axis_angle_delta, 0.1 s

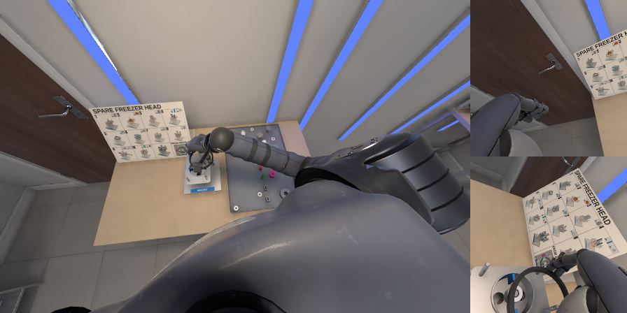R 435 -50 218, 2 1 -100, 85 52 2, 94, tips 15 -8 124, 24 101 125, 6 101 125, -10 43 56, -22 42 51. L 415 449 536, 0 0 -100, -100 0 0, 96, tips 15 12 123, 21 -106 124, 4 -106 125, -13 -107 122, -28 -104 102. Base. Head -29 62. Camera 106 -30 792, 41 -22 -89, -48 -88 0

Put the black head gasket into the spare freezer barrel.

right position: 0.8 2.7 -3.0; rotation: 0.00 0.00 1.00 4.5; gripper: 7.9; thumb: 0.0 1.5 0.3; index: -0.1 -1.0 0.2; middle: 0.0 -0.5 0.1; ring: -0.1 0.0 0.1; little: 0.0 0.0 0.0
left position: 0.0 0.0 0.0
base: 0.0 0.0 0.0
